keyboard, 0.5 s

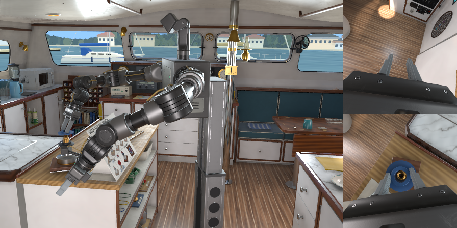R -588 488 1665, -36 88 -30, -64 0 77, 51. L -379 516 1008, -64 77 -1, -1 0 100, 37. Camera 707, 0 23 97, 100 -1 0

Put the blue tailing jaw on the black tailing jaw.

R> f12 w1 x13
